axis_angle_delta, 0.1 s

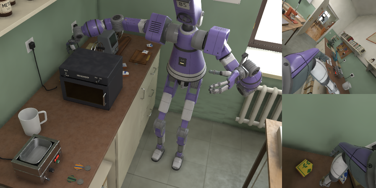R 154 -825 92, 1 10 -99, -26 -96 -10, 57, tips 15 -3 124, 15 96 125, 6 43 74, -10 40 66. L 437 256 421, 27 -95 -17, -95 -29 11, 96, tips 15 12 123, 21 -106 124, 4 -106 125, -13 -107 122. Base. Camera 1584 385 1205, -71 -31 -63, -43 90 4

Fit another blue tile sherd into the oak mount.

right position: -4.7 -1.0 -1.5; rotation: -0.11 0.21 -0.97 5.3; index: 0.0 0.0 0.0; middle: 0.0 0.0 0.0; ring: 0.0 0.1 -0.1
left position: 0.0 0.0 0.0
base: 0.0 0.0 0.0
